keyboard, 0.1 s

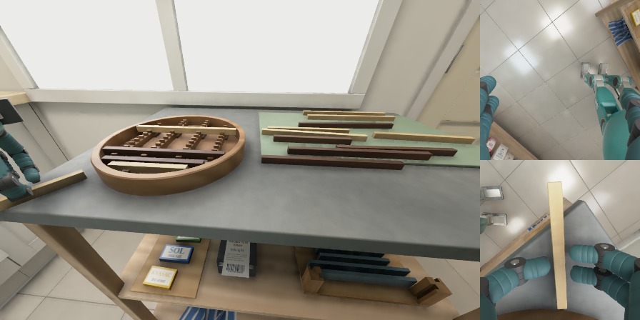R -342 178 191, 0 100 0, -76 0 65, 18, tips 0 -18 130, 12 17 131, -12 17 131. L -433 -118 -230, 1 100 0, 69 -1 72, 126, tips 0 75 145, 12 -74 147, -12 -74 147. Base. Head -46 33. Camera 194, 0 54 84, 100 0 0

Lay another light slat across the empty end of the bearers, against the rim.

R> f1 x1
